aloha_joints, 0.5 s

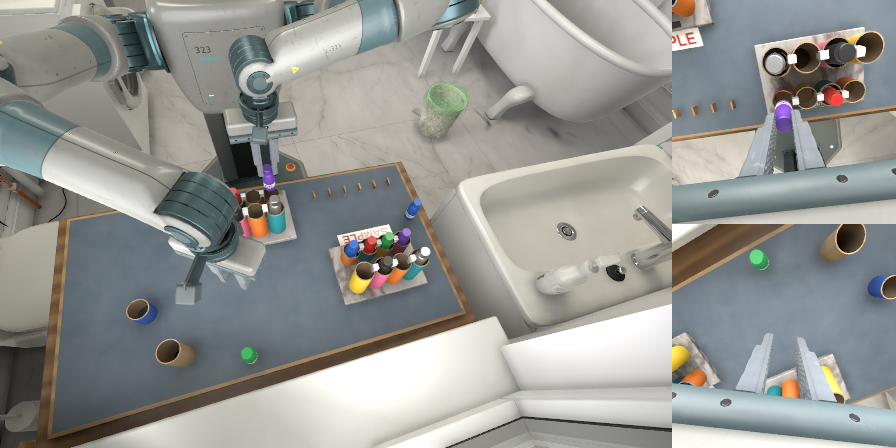R joints 119 18 -114 77 -59 85 -92, 674 -100 180, -2 0 -100, -60 -80 1, 30. L joints 128 18 -105 118 122 -73 87, 436 16 177, 0 0 -100, -5 -100 0, 21. Torso joints 532. Base. Camera 901 -47 778, -42 24 -88, 32 94 11
[2.232, 0.320, -1.828, 2.059, 2.127, -1.280, 1.521, 0.16, 2.080, 0.319, -1.984, 1.342, -1.035, 1.475, -1.611, 0.23, 0.532, 0.000, 0.000, 0.000]

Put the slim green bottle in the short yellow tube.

[2.231, 0.320, -1.828, 2.062, 2.125, -1.278, 1.523, 0.09, 1.893, 0.148, -1.989, 0.791, -1.091, 1.547, -1.981, 0.23, 0.533, 0.000, 0.000, 0.000]
